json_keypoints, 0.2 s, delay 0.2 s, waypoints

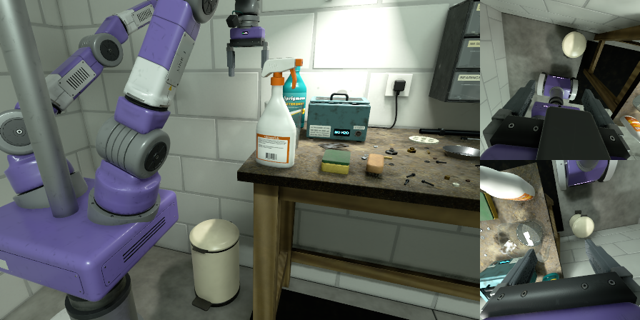R 407 -312 1132, 0 0 -100, 0 100 0, 94. L 524 50 1134, 0 0 -100, 0 -100 0, 94. Camera -404 -553 1160, 89 30 -35, 31 -95 -1
{"right": {"points": [407.4, -311.5, 1252.0, 407.4, -368.5, 1132.0, 407.4, -254.5, 1132.0]}, "left": {"points": [524.3, 49.5, 1253.9, 524.4, -7.5, 1133.9, 524.4, 106.5, 1133.8]}}

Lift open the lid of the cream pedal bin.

{"left": {"points": [525.7, 47.0, 1240.9, 525.8, 10.0, 1120.9, 525.8, 84.0, 1120.9]}}
